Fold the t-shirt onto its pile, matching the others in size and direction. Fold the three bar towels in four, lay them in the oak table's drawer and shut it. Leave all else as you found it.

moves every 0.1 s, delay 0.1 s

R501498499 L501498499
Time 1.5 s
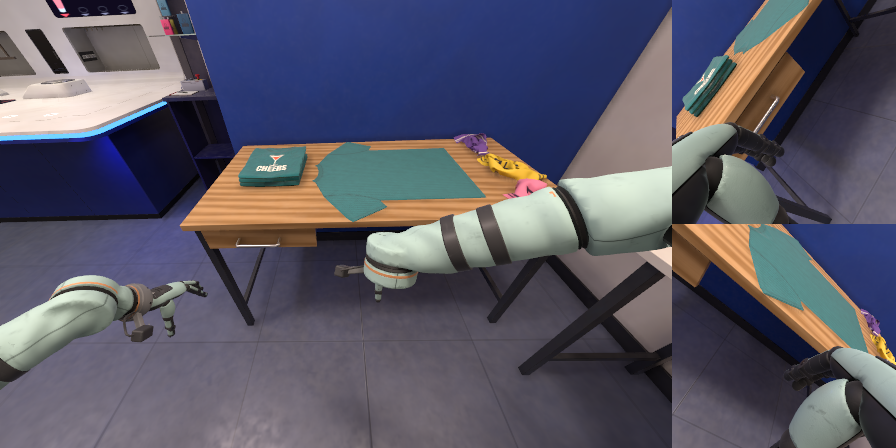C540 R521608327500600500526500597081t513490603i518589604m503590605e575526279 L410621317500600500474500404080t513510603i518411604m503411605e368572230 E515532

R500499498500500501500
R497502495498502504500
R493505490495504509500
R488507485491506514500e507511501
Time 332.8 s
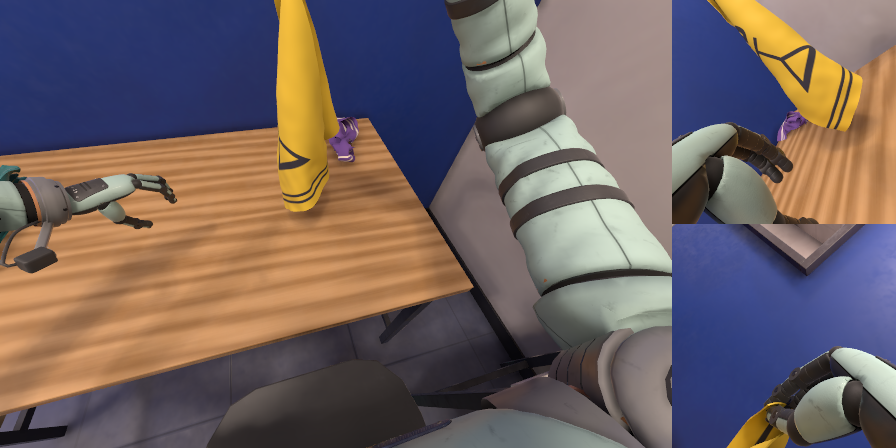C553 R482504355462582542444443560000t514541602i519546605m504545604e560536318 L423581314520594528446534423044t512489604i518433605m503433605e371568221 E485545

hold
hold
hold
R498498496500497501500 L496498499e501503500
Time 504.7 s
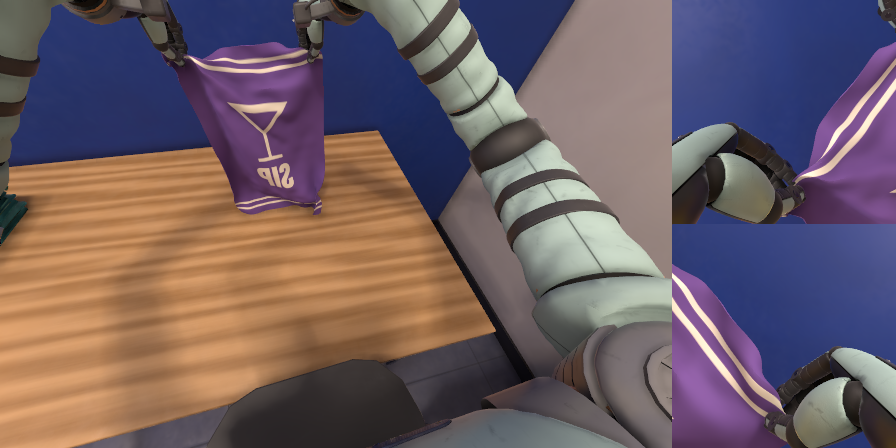C553 R490533367485594530456467583000t513536602i518548605m503549604e563545317 L441531352498594533506533406000t515463602i517451605m503451605e403546276 E485545

R506473501503502501500 L501477507503500500500
R505475501503502501500 L501478506503500500500
R504477501502502501500 L501480504
R503480500 L501483503502500501500
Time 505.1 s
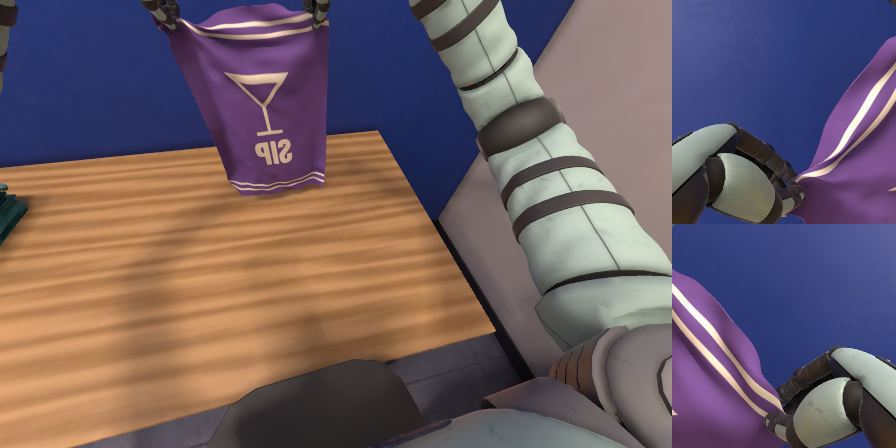C553 R492523368484593533459463584000t513536602i518548605m503548604e563539317 L441522355498593536506536407000t515463602i517451605m503451605e406540278 E485545

R502488499501501501500 L501490501
L500496500501500500500
L500498499
hold
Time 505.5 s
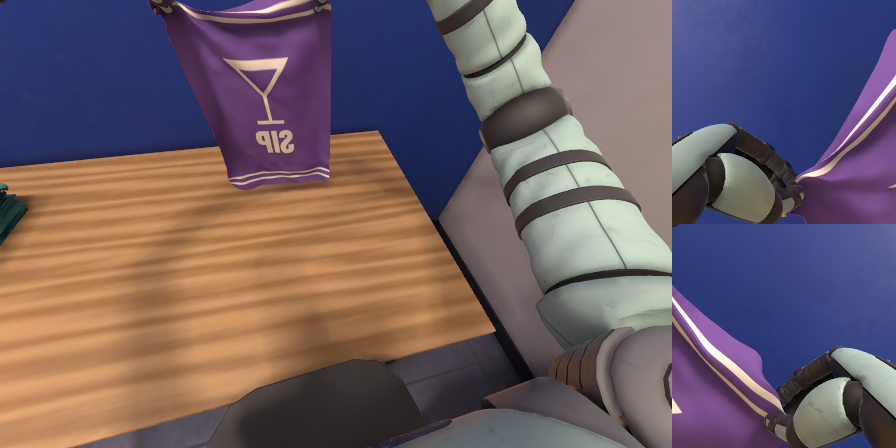C553 R493520369484593534460462584000t513536602i518548605m503548604e562537317 L441520356498593537506537407000t515463602i517451605m503451605e407539278 E485545

hold
hold
hold
L501498498
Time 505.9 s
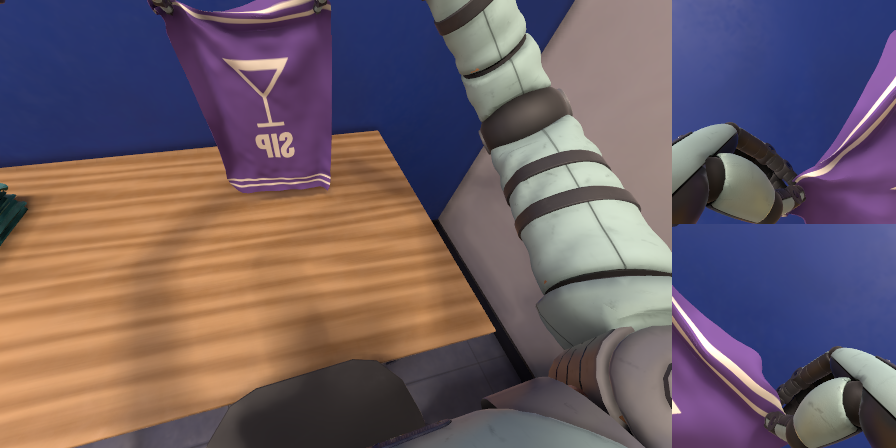C553 R493520369484593534460462584000t513536602i518548605m503548604e562537317 L441520356498593537506538408000t515463602i517451605m503451605e407539278 E485545

hold
hold
hold
hold
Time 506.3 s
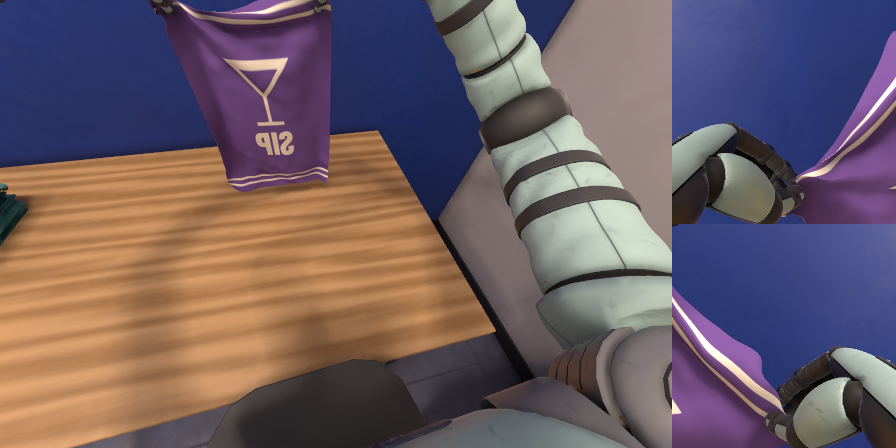C553 R493520369484593534460462584000t513536602i518548605m503548604e562537317 L441520356498593537506538407000t515463602i517451605m503451605e407539278 E485545

hold
hold
hold
hold
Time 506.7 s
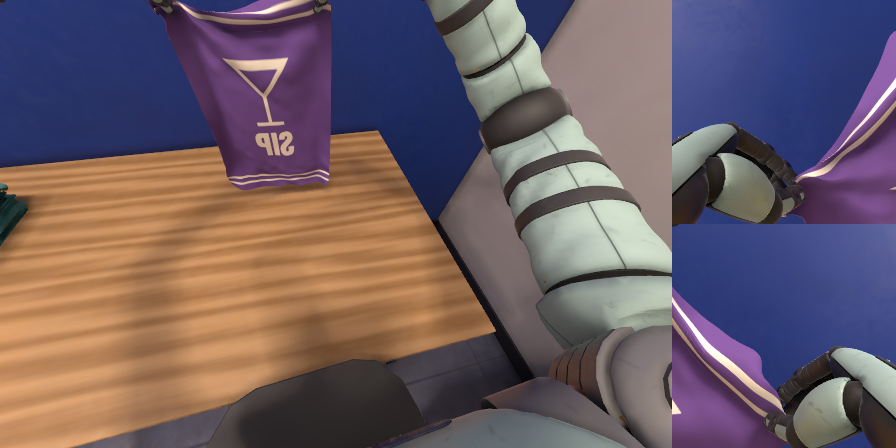C553 R493520369484593534460462584000t513536602i518548605m503548604e562537317 L441520356498593537506538407000t515463602i517451605m503451605e407539278 E485545

hold
hold
hold
hold
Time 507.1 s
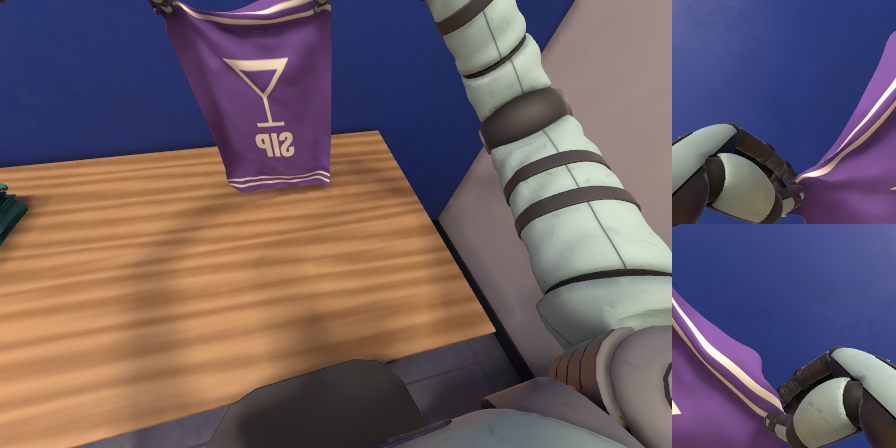C553 R493520369484593534460462584000t513536602i518548605m503548604e562537317 L441520356498593537506538407000t515463602i517451605m503451605e407539278 E485545

hold
hold
hold
hold
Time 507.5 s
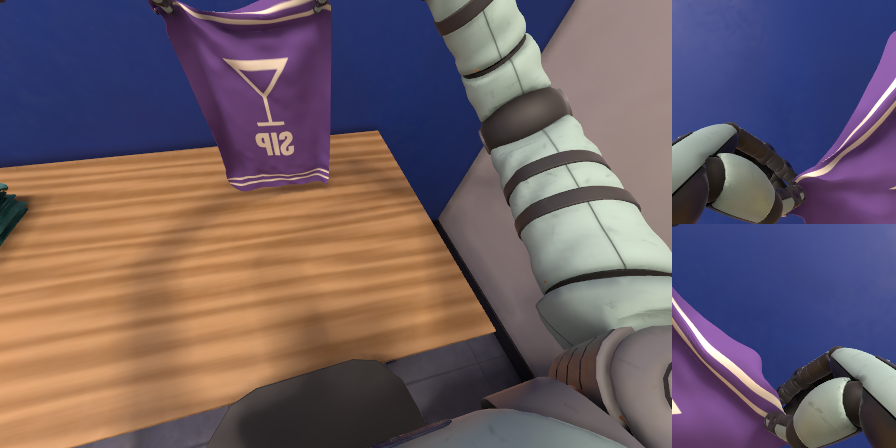C553 R493520369484593534460462584000t513536602i518548605m503548604e562537317 L441520356498593537506538407000t515463602i517451605m503451605e407539278 E485545

hold
hold
hold
hold
